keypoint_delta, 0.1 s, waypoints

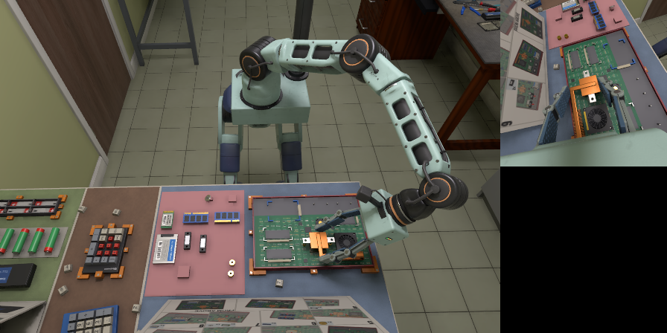R 169 737 325, -65 76 -1, -2 0 100, 66. Base. Camera 1648, -1 80 60, 100 2 0

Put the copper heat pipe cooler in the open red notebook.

R500508499500500509500500491
